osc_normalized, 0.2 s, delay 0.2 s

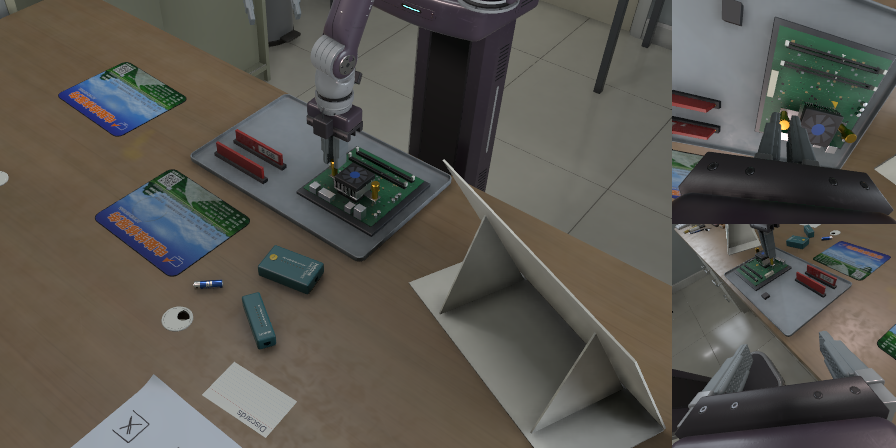R 274 -222 157, 40 70 -59, 88 -48 2, 94. L 467 166 79, -1 0 -100, -15 99 0, 14. Base. Camera 1269 980 1002, -51 -51 -69, -71 70 0

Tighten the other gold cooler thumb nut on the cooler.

[0.000, 0.000, 0.000, 0.000, 0.000, 0.000, -1.00, -0.003, -0.003, -0.001, 0.009, 0.003, -0.705, 0.85, 0.000, 0.000, 0.000]
